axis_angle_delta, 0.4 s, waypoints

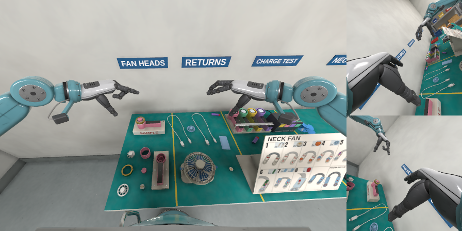R 462 -180 374, 29 41 -86, 50 71 50, 96, tips 15 -12 123, 21 106 124, 4 106 125. L 462 182 374, 28 -41 -87, -49 71 -50, 72, tips 15 12 123, 16 -105 124, 6 -44 75. Base. Head 0 46. Camera 121 2 654, 70 0 -72, 0 -100 0

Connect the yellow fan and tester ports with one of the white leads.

right position: 0.0 -0.2 0.0; rotation: 1.00 0.06 0.04 0.1; thumb: 0.0 0.0 0.0
left position: 0.0 -0.2 0.0; rotation: 1.00 -0.01 0.05 0.1; thumb: 0.0 0.0 0.0; index: 0.0 0.0 0.0; middle: 0.0 0.0 0.0
base: -0.2 5.1 0.4
